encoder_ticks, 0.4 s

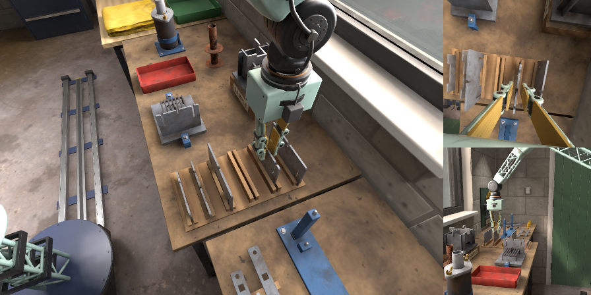R joints 9 57 84 0 39 -98, 914 -140 917, -1 0 -100, 100 -1 -1, 24. Torso joints 244. Camera 679 -438 1429, 19 55 -81, 93 -37 -3
2150,2692,3009,2044,2497,931,24,244

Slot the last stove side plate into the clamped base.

2149,2698,3011,2044,2486,931,24,244
